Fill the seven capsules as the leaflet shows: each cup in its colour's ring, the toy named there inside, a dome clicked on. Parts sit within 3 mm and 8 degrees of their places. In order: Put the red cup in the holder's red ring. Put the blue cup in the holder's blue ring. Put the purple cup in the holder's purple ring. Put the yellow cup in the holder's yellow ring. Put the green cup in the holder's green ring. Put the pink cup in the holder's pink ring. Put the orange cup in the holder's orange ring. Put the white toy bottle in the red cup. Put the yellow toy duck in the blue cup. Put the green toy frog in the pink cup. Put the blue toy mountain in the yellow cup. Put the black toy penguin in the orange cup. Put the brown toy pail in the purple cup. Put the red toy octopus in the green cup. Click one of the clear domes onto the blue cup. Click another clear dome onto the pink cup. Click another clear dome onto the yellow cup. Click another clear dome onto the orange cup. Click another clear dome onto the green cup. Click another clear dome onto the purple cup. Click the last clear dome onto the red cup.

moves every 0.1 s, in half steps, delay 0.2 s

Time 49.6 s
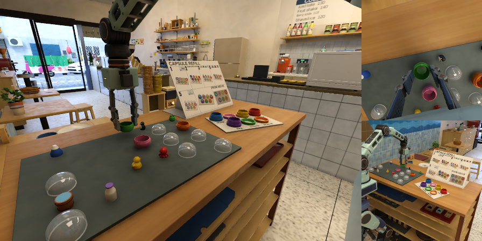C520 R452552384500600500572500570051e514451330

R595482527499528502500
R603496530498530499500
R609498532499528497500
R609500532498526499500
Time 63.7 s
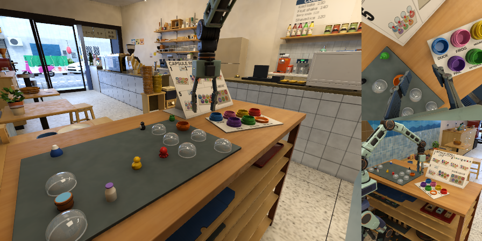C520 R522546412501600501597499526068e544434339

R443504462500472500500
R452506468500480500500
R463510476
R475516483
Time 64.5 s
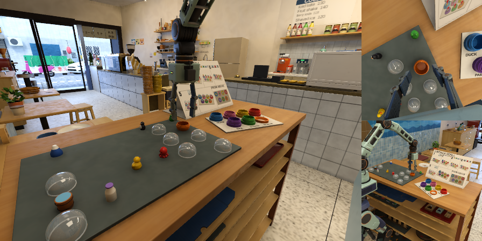C520 R503549399500600501587499549068e538433333

R500500500500498500500
hold
hold
R499522502497500501500
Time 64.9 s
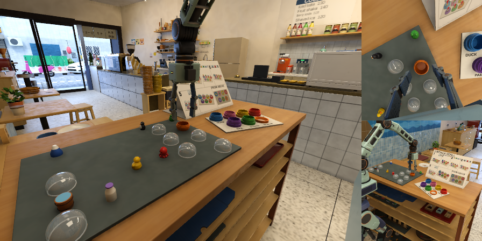C520 R503549399500600501587500550068e538433333

R496540502497502501500
R498544503
R498534499
R501520498
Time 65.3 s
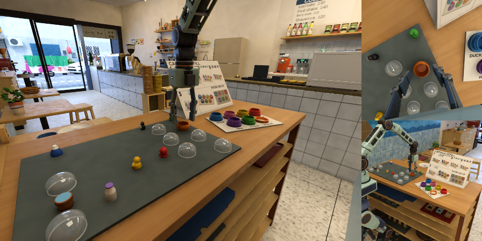C520 R503554400500600499587500549068e537435335

hold
hold
R499500502500500500482
hold
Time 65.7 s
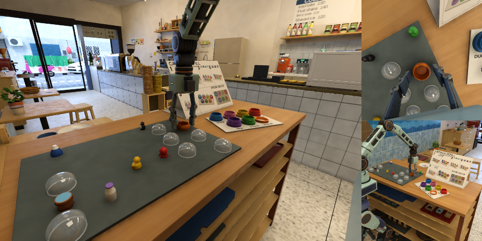C520 R503558400500600500587500549068e536437336

R500500500
hold
hold
hold
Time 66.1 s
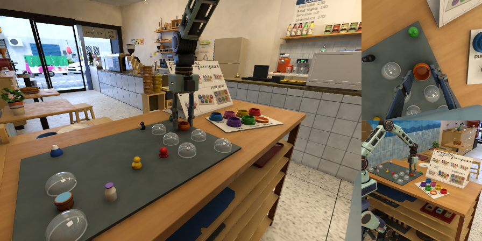C520 R503558400500600500587500549052e536437336

R500478500500500500497
R504452501500500500497
R523436506
R546438514500504500500
R568458521500516500500
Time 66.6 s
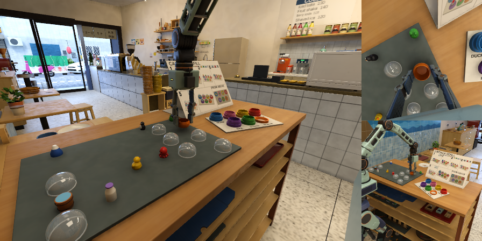C520 R503553400500600500587500549052e537435335

R584480525498526499500
R592492528498528499500
R598496529500526500500
R601500529501526498500
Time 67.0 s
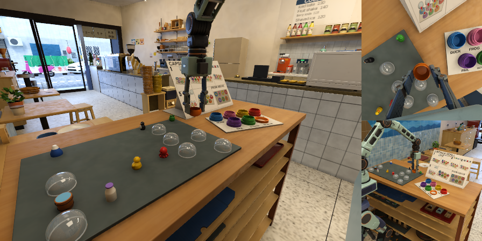C520 R516544404500600500592500540052e544430333

R601500529501526498500
R598500529500524500500
R600500531500524500500
R600500531501524498500
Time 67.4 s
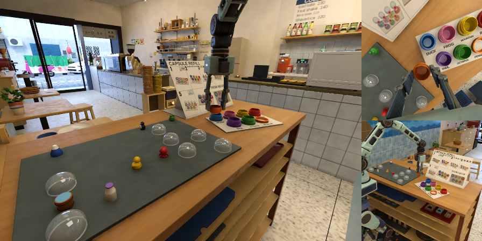C520 R538543411500600500598500521052e551429336

R598500529501524498500
R598498529500524500500
R599500528500524500500
R598500529501526498500e528522526
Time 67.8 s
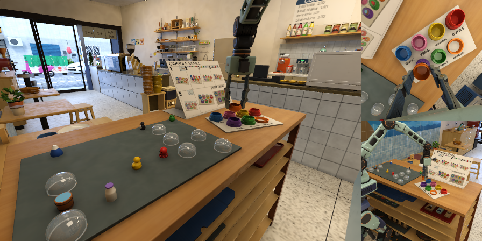C520 R559543418500600500600500502052e559431340

R597502528501528498500e527524528
R584504525500524500500e528524526
R569508519500518500500
R546514514501510498500
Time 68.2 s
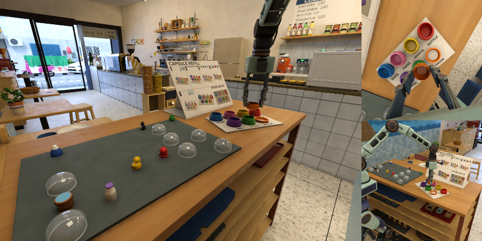C520 R581543424500600500598500483052e566435346

R531518508501504498500
R514512504
hold
hold
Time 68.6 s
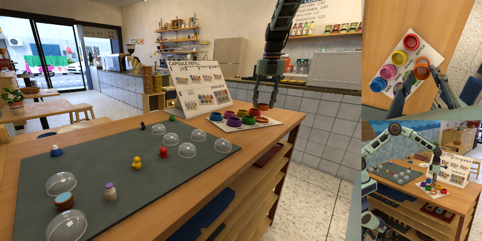C520 R592546428500600500597500474052e570440351

hold
hold
hold
hold
R502518501
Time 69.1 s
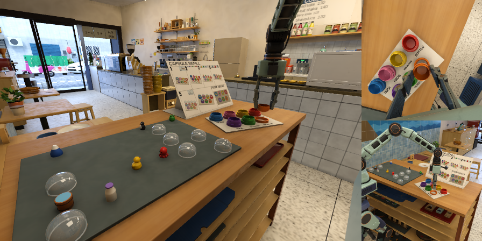C520 R592546428501600500597499474052e570440351

R502536501
R502544501
R500540500
R500534500
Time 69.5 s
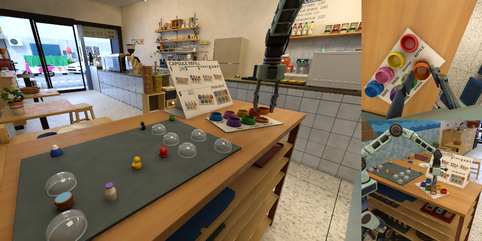C520 R593550428501600500597499474052e570441352

R500526500500500500512
R498516499
hold
hold
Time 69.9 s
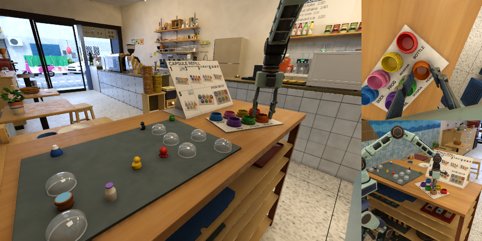C520 R593558428501600500597499474052e571445355

hold
hold
R502474501
R498452496500500500468
R477448477502494501500
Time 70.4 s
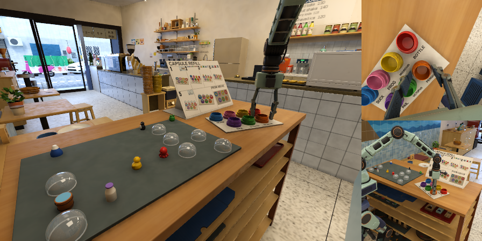C520 R593558428501600500597499474064e571445355

R450464457500488500500
R432476443500478500500
R427490437499470502500
R423496432499468502500
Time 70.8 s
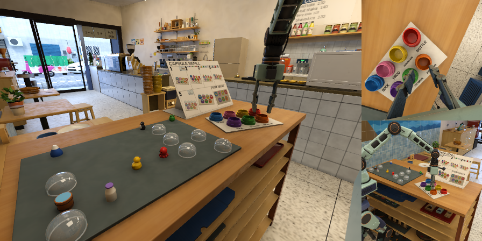C520 R587549423500600501598500478040e568437348

R421498431497470501500
R418498431497472501500
R422498433500474500500
R420498430500474500500
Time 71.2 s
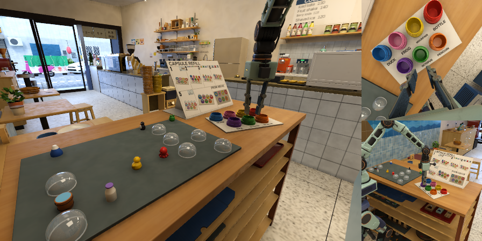C520 R571547408500600501600500501032e563427336

R420498430497474501500
R418498428497472501500
R418498428499472502500
R418498428500472500500
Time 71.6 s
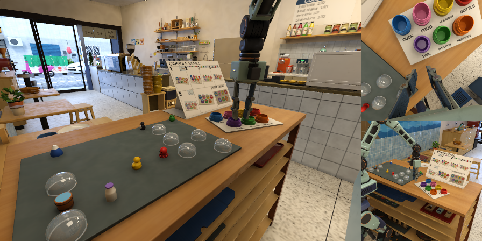C520 R554547393500600501598500521032e559420325

R420500430498472499500
R418500428497470501500
R418498428499472502500
R418498428499472502500
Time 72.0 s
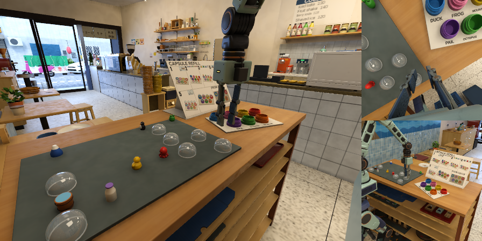C520 R536546377500600501591500542032e556416315

R418498431499472502500
R418498428498472499500
R418498428500472500500
R420498430499472502500
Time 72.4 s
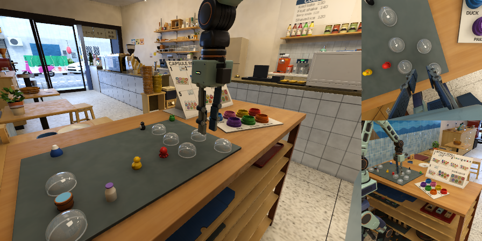C520 R519546361499600501580500560032e554414308

R420498430499472502500
R417498430499472502500
R418498428499472502500
R420498430500472500500
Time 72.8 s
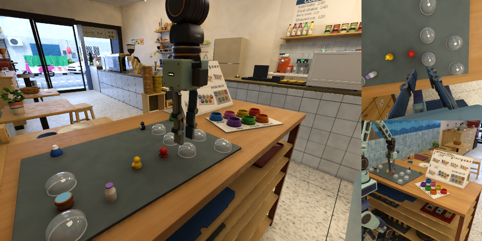C520 R501546345500600501565500576032e549414304

R418498428500472500500
R420500430497470501500
R421500431499468502500
R432504440499474502500
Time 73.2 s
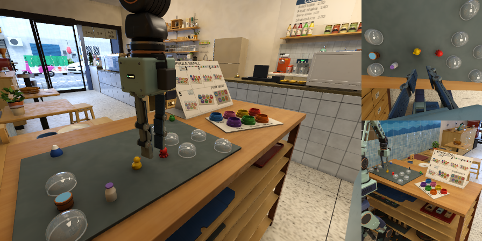C520 R484545329500600501548499588032e543416301

R444508451499478502500
R462514467499486502500
R476516479
R488510489
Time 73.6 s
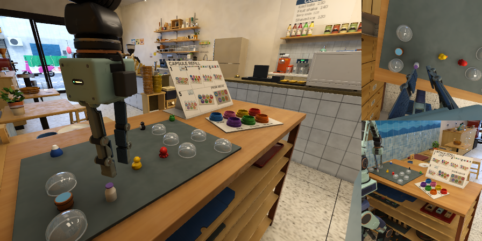C520 R469546316500600500528500596032e534419300

hold
hold
hold
hold
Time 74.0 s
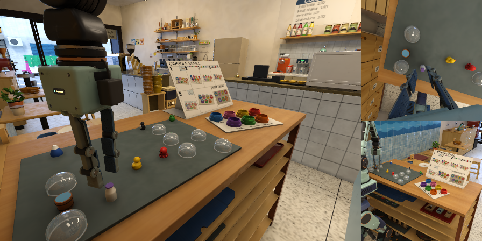C520 R466548313499600500526500596032e531421299

hold
hold
R503516499501500498500
R507530500
R507534500
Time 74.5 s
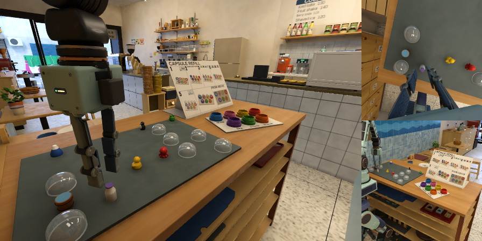C520 R466548313499600500526500596032e532421300

R503524499
R501514498
hold
hold
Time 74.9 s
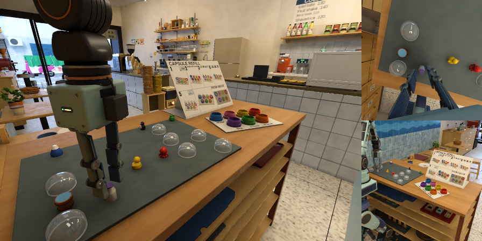C520 R467555313500600500526500596032e529423300

R500498500500500500478
hold
hold
hold
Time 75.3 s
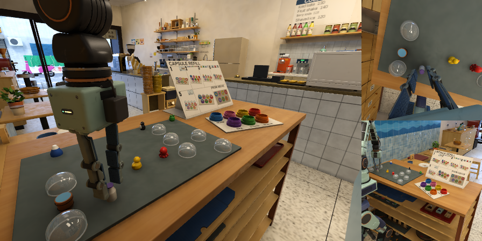C520 R467555313500600500526500596027e528423300

R500500500500500500495
hold
hold
hold
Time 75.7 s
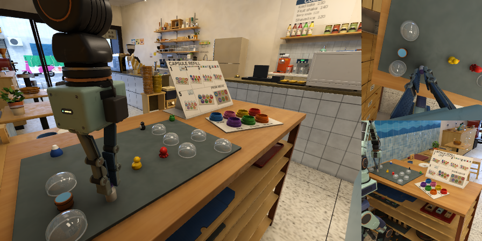C520 R467555313500600500526500596013e528423300

R500476500
R504448505500502500500
R522434522500504500500
R540440541498506499500
R558460560498516499500
